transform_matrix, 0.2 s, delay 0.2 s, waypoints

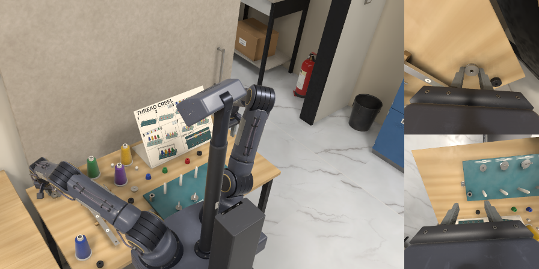R 351 -422 222, 0 0 -100, 0 100 0, 60. L 663 316 15, 18 -17 -97, 71 71 1, 33. Base. Camera -657 625 1436, 57 -51 -64, -62 -78 7
right matrix: -1.000 -0.001 -0.004 0.351 -0.001 1.000 0.001 -0.422 0.004 0.001 -1.000 0.222; gripper: 0.060
left matrix: -0.686 0.706 0.177 0.663 0.685 0.709 -0.168 0.316 -0.244 0.006 -0.970 0.015; gripper: 0.033
base: 0.000 0.000 0.000

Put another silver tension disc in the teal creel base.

right matrix: -1.000 0.000 -0.001 0.351 0.000 1.000 0.000 -0.423 0.001 0.000 -1.000 0.221
left matrix: -0.680 0.714 0.170 0.663 0.691 0.700 -0.179 0.315 -0.247 -0.004 -0.969 0.027; gripper: 0.019
base: 0.000 0.001 0.000
